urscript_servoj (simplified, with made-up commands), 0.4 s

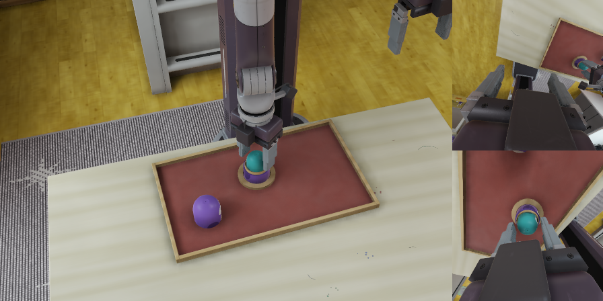R joints 12 66 16 92 4 5 46, 434 -257 70, 1 -1 -100, -87 -49 0, 54. L joints -20 39 5 99 -1 37 20, 474 57 304, 0 0 -100, 0 -100 0, 94. Torso joints 884. Base. Camera 1114 -546 954, -62 20 -76, 37 93 -5
right: servoj([0.2059, 1.1605, 0.2749, 1.6017, 0.0619, 0.0901, 0.7966])
right: rq_move(108)
left: servoj([-0.3412, 0.6746, 0.0890, 1.7203, -0.0154, 0.6530, 0.3527])
left: rq_move(0)
set_torso([0.884])
set_base([0.000, 0.000, 0.0000])

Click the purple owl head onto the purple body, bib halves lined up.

right: servoj([0.2051, 1.1210, 0.2733, 1.6348, 0.0037, 0.0975, 0.8557])
right: rq_move(57)
set_base([0.000, 0.000, 0.0002])
